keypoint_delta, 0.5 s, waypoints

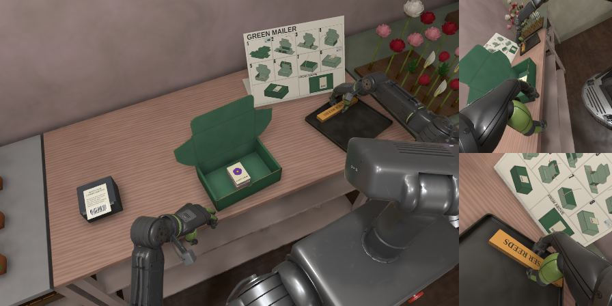R 398 966 946, 2 100 0, -56 1 83, 29, tips 15 25 124, 23 69 125, 7 69 125, -10 41 58, -22 40 52. L -124 847 360, 6 100 4, -67 7 -74, 50, tips 15 -14 124, 24 -79 125, 7 -79 125, -10 -41 66, -21 -39 59. Base. Camera 1806, -5 80 60, 100 6 0

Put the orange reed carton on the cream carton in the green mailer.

R497430497491501512508501488t501509498i499494499m500495499r500503498l500501498 L500500500504500504498500497t500500500i499500500m500500500r500500500l500500500 B500500500
